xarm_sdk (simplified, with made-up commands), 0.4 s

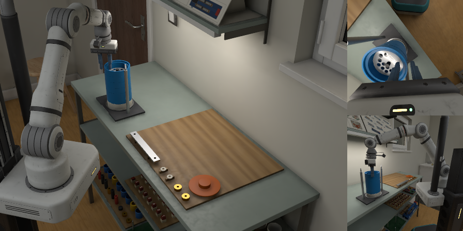R 35 615 209, 0 0 -100, -99 -16 0, 28. Base. Camera 764 -1030 1099, -20 81 -54, 97 25 0
arm.set_servo_cartesian([34.8, 615.4, 209.2, 179.9, 0.3, -80.6])
arm.set_gripper_position(218)
base.move(0.0, 0.0, 0.0)

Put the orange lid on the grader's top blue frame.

arm.set_servo_cartesian([36.4, 611.1, 230.1, 179.8, 0.3, -80.6])
